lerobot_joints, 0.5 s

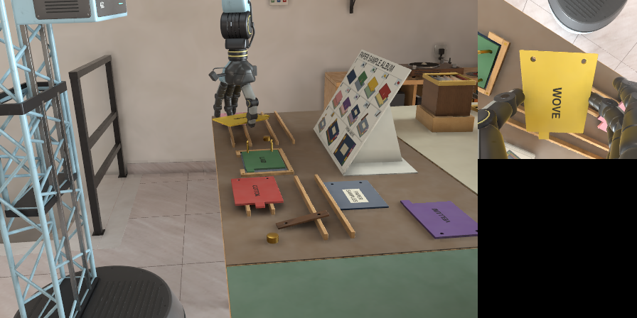R joints -14 56 -2 125 -62 -2 -47, 526 94 82, 0 -1 -100, -52 85 -1, 100, tips 0 -64 176, 30 94 176, 0 60 178, -30 95 176. Torso joints 796. Camera 526 -1330 448, -1 94 -34, 100 -1 -3
{"j1.pos": -13.7, "j2.pos": 55.9, "j3.pos": -2.4, "j4.pos": 124.9, "j5.pos": -62.4, "j6.pos": -1.9, "j7.pos": -46.7, "grip.pos": 66, "thumb_x.pos": 0.0, "thumb_y.pos": -63.6, "thumb_z.pos": 176.2, "index_x.pos": 30.3, "index_y.pos": 94.1, "index_z.pos": 176.0, "middle_x.pos": 0.0, "middle_y.pos": 59.7, "middle_z.pos": 178.1, "ring_x.pos": -30.3, "ring_y.pos": 95.1, "ring_z.pos": 176.3, "t1.pos": 795.9}

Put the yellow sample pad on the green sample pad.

{"j1.pos": -11.1, "j2.pos": 55.6, "j3.pos": -0.8, "j4.pos": 124.8, "j5.pos": -42.3, "j6.pos": -0.3, "j7.pos": -27.3, "grip.pos": 56, "thumb_x.pos": 0.0, "thumb_y.pos": -46.7, "thumb_z.pos": 176.2, "index_x.pos": 30.3, "index_y.pos": 94.1, "index_z.pos": 175.9, "middle_x.pos": 0.0, "middle_y.pos": 35.4, "middle_z.pos": 176.7, "ring_x.pos": -30.3, "ring_y.pos": 95.6, "ring_z.pos": 176.3, "t1.pos": 795.9}
